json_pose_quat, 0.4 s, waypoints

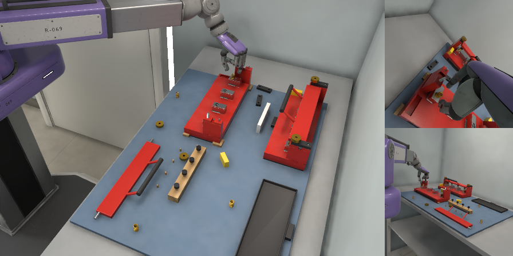R 592 518 105, 1 -15 -99, 100 7 0, 13, tips 15 25 122, 15 70 123, 6 36 86, -9 32 78, -18 32 70. Base. Camera 941 -473 820, -33 64 -69, 89 46 0
{"arm": {"position": [0.592, 0.518, 0.105], "rotation": [0.057, 0.681, 0.728, -0.051], "gripper": 0.013, "thumb": [0.015, 0.025, 0.122], "index": [0.015, 0.070, 0.123], "middle": [0.006, 0.036, 0.086], "ring": [-0.009, 0.032, 0.078], "little": [-0.018, 0.032, 0.070]}, "base": [0.000, 0.000, 0.000]}

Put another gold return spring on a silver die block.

{"arm": {"position": [0.566, 0.498, 0.109], "rotation": [0.063, 0.694, 0.714, -0.060], "gripper": 0.007, "thumb": [0.015, 0.026, 0.122], "index": [0.015, 0.068, 0.123], "middle": [0.006, 0.036, 0.087], "ring": [-0.009, 0.032, 0.077], "little": [-0.018, 0.033, 0.070]}}
